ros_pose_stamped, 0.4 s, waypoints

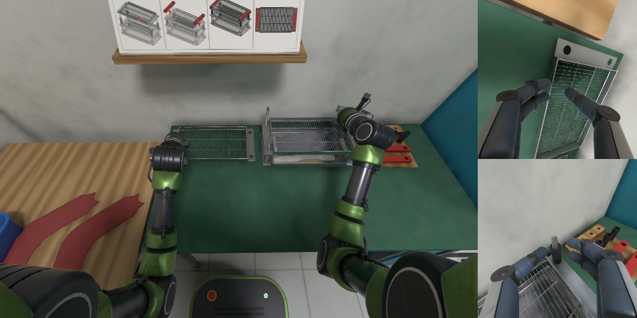R 690 -427 969, 72 -52 -45, -58 -82 2, 30, tips 0 -24 145, 12 23 146, -12 23 146. L 585 213 853, 37 5 -93, 91 14 38, 22, tips 0 20 146, 12 -18 147, -12 -19 146. Base. Head 0 55. Camera 106 -1 1509, 57 0 -82, 0 -100 0
right_pose: {position: {x: 0.6899, y: -0.4268, z: 0.9691}, orientation: {x: 0.815, y: -0.253, z: 0.495, w: 0.166}}
right_gripper: {position: 0.0304}
right_thumb: {thumb_x: 0.0000, thumb_y: -0.0242, thumb_z: 0.1453}
right_index: {index_x: 0.0115, index_y: 0.0231, index_z: 0.1462}
right_middle: {middle_x: -0.0115, middle_y: 0.0235, middle_z: 0.1461}
left_pose: {position: {x: 0.5852, y: 0.2130, z: 0.8529}, orientation: {x: 0.638, y: 0.746, z: 0.145, w: 0.127}}
left_gripper: {position: 0.0218}
left_thumb: {thumb_x: 0.0000, thumb_y: 0.0201, thumb_z: 0.1457}
left_index: {index_x: 0.0115, index_y: -0.0185, index_z: 0.1466}
left_middle: {middle_x: -0.0115, middle_y: -0.0190, middle_z: 0.1464}
base: {forward: 0.0000, left: 0.0000, turn_left: 0.000}
head: {pan: -0.001, tilt: 0.959}

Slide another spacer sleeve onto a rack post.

right_pose: {position: {x: 0.6699, y: -0.4484, z: 1.0063}, orientation: {x: 0.814, y: -0.239, z: 0.505, w: 0.160}}
right_gripper: {position: 0.0302}
right_thumb: {thumb_x: 0.0000, thumb_y: -0.0243, thumb_z: 0.1453}
right_index: {index_x: 0.0115, index_y: 0.0227, index_z: 0.1461}
right_middle: {middle_x: -0.0115, middle_y: 0.0236, middle_z: 0.1461}
left_pose: {position: {x: 0.5853, y: 0.2128, z: 0.8530}, orientation: {x: 0.638, y: 0.746, z: 0.145, w: 0.127}}
left_gripper: {position: 0.0225}
left_thumb: {thumb_x: 0.0000, thumb_y: 0.0204, thumb_z: 0.1458}
left_index: {index_x: 0.0115, index_y: -0.0183, index_z: 0.1468}
left_middle: {middle_x: -0.0115, middle_y: -0.0189, middle_z: 0.1464}
base: {forward: -0.0001, left: -0.0001, turn_left: 0.000}
